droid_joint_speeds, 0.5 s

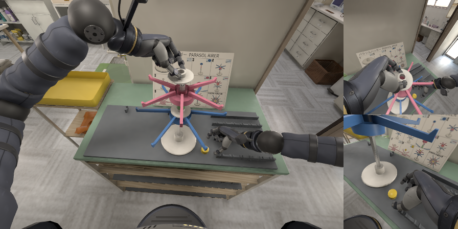R joints 77 71 -115 123 31 -19 83, 415 -178 68, -11 49 -87, 98 22 0, 40, tips 15 9 125, 15 84 125, 6 44 74, -10 40 66, -21 39 60. L joints 78 35 -54 116 78 -70 73, 471 -24 396, -21 -62 -76, -95 32 0, 13, tips 16 -28 124, 15 -67 125, 7 -45 62, -10 -43 55, -22 -42 51. Torso joints 721. Base. Head 0 51. Camera 127 -1 627, 63 0 -78, 0 -100 0

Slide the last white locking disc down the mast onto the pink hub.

[0.00, 0.00, 0.00, 0.00, 0.01, 0.01, -0.01, 0.58, 0.000, 0.000, 0.000, 0.000, 0.000, 0.000, 0.000, 0.000, 0.000, 0.000, 0.000, 0.000, 0.000, 0.000, 0.000, -0.02, -0.03, -0.03, 0.01, -0.06, 0.01, 0.03, 1.00, -0.002, 0.008, 0.002, -0.001, -0.007, 0.001, 0.000, 0.000, 0.000, 0.000, 0.000, 0.000, 0.000, 0.000, 0.000, 0.000, 0.000, 0.000, 0.000, 0.00, 0.00]
